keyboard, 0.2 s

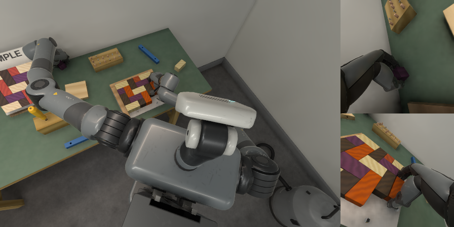R 0 862 540, -2 100 3, -49 -3 87, 71, tips 17 3 124, 28 91 125, 6 91 124, -14 43 56. L -552 878 669, -39 91 11, -62 -17 -77, 35, tips 17 -21 124, 26 -73 125, 6 -73 124, -13 -40 66. Base. Camera 905, 9 91 40, 99 -10 0

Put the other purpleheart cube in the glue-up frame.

R> d1 z2 thumb 0 -1 0 middle 0 2 0 L> r1 x18 thumb 0 -6 -1 index -1 4 -1 middle 0 3 -1 ring 0 0 -2
